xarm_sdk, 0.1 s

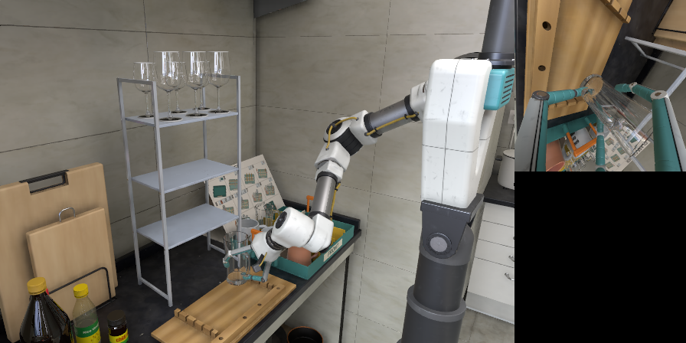R 525 82 124, 69 -10 -71, 70 -10 70, 60, tips 0 -32 198, 35 19 199, -32 19 199. Base. Camera -143 823 746, 60 -74 -31, -77 -63 1
arm.set_servo_cartesian([525.5, 81.9, 124.2, 135.4, -0.1, 81.8])
arm.set_gripper_position(293)
arm.move_thumb(0.0, -31.7, 198.0)
arm.move_index(35.3, 19.4, 199.2)
arm.move_middle(-32.5, 19.1, 198.7)
base.move(0.0, 0.0, 0.0)

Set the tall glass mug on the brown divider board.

arm.set_servo_cartesian([523.1, 84.2, 88.2, 135.3, -0.4, 82.4])
arm.set_gripper_position(219)
arm.move_thumb(0.0, -18.6, 195.1)
arm.move_index(-6.2, 7.9, 187.2)
arm.move_middle(8.5, 8.9, 186.7)
base.move(-0.2, 0.1, 0.0)
